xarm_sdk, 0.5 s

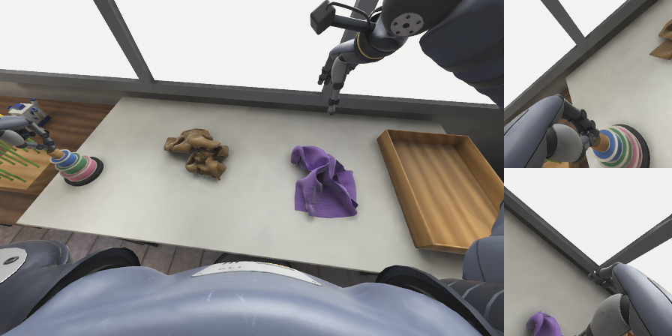R 503 -159 281, 0 0 -100, 100 0 0, 96, tips 15 -12 123, 21 106 124, 4 106 125, -13 107 122, -28 104 102. L 401 637 141, 1 0 -100, -100 7 -1, 0, tips 17 -48 121, 24 -51 125, 8 -50 123, -10 -41 59, -21 -41 53. Base. Head 3 58. Camera 119 4 535, 53 3 -85, 6 -100 0
right.set_servo_cartesian([502.5, -159.2, 280.8, -179.9, 0.0, 90.0])
right.set_gripper_position(850)
right.move_thumb(14.9, -12.0, 123.1)
right.move_index(21.1, 105.6, 124.2)
right.move_middle(3.9, 106.3, 125.3)
right.move_ring(-12.6, 106.7, 121.6)
right.move_little(-28.1, 104.3, 102.2)
left.set_servo_cartesian([400.7, 637.2, 141.2, -179.6, -0.2, -94.1])
left.set_gripper_position(0)
left.move_thumb(16.5, -48.0, 121.1)
left.move_index(24.4, -51.4, 124.9)
left.move_middle(8.1, -50.4, 123.1)
left.move_ring(-9.6, -40.9, 58.7)
left.move_little(-21.2, -40.7, 53.1)
base.move(0.0, 0.0, 0.0)
head.move(3.3, 58.0)

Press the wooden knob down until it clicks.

right.set_servo_cartesian([502.3, -158.8, 281.6, -180.0, 0.0, 90.0])
left.set_servo_cartesian([400.4, 637.2, 143.2, -179.9, -0.1, -94.2])
left.set_gripper_position(349)
left.move_thumb(15.2, -19.9, 123.5)
left.move_index(24.6, -74.4, 125.6)
left.move_middle(6.1, -73.4, 126.1)
left.move_ring(-9.6, -40.5, 64.5)
left.move_little(-21.1, -39.7, 59.3)
